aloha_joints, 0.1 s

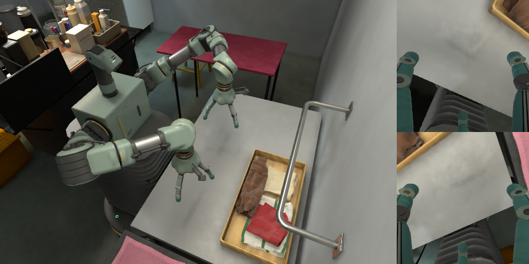R joints 135 33 -122 100 -84 97 -6, 468 -183 989, 2 0 -100, -86 -50 -1, 142, tips 0 -82 147, 71 41 147, -71 41 147. L joints 125 35 -105 100 -99 111 -4, 467 174 989, 2 0 -100, 87 -50 1, 142, tips 0 82 147, 71 -41 147, -71 -41 147. Torso joints 208. Base. Camera 735 -611 1769, -31 61 -73, 91 41 -4
[2.178, 0.618, -1.828, 1.751, -1.722, 1.937, -0.076, 1.00, 0.000, 0.082, 0.147, 0.071, -0.041, 0.147, -0.071, -0.041, 0.147, 2.363, 0.572, -2.124, 1.750, -1.472, 1.693, -0.097, 1.00, 0.000, -0.082, 0.147, 0.071, 0.041, 0.147, -0.071, 0.041, 0.147, 0.208, 0.000, 0.000, 0.000]

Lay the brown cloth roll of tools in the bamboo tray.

[2.189, 0.643, -1.820, 1.800, -1.709, 1.948, -0.055, 1.00, 0.000, 0.082, 0.147, 0.071, -0.041, 0.147, -0.071, -0.041, 0.147, 2.381, 0.595, -2.119, 1.799, -1.465, 1.705, -0.078, 1.00, 0.000, -0.082, 0.147, 0.071, 0.041, 0.147, -0.071, 0.041, 0.147, 0.208, 0.000, 0.000, 0.000]
